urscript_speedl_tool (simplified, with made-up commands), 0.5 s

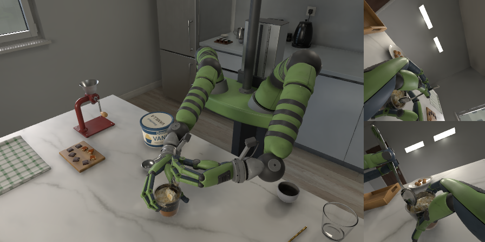R -50 622 560, 28 58 -76, -87 -19 -46, 80, tips 14 -12 143, 23 83 144, 6 82 144. L -25 473 579, -85 -3 52, 52 -7 85, 0, tips 14 -34 146, 22 -47 144, 5 -47 144. Camera 661, -1 52 86, 100 3 0

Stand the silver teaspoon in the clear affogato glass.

right: speedl(in_tool([0.000, 0.000, 0.000, 0.00, 0.00, 0.00]), a=5)
right: rq_move(116)
right: set_thumb([0.000, 0.000, 0.000])
right: set_index([0.000, 0.000, 0.000])
right: set_middle([0.000, 0.000, 0.000])
left: speedl(in_tool([-0.031, 0.007, 0.000, 0.00, 0.02, 0.00]), a=5)
left: rq_move(255)
left: set_thumb([0.000, 0.000, 0.000])
left: set_index([0.000, 0.000, 0.000])
left: set_middle([0.000, 0.000, 0.000])
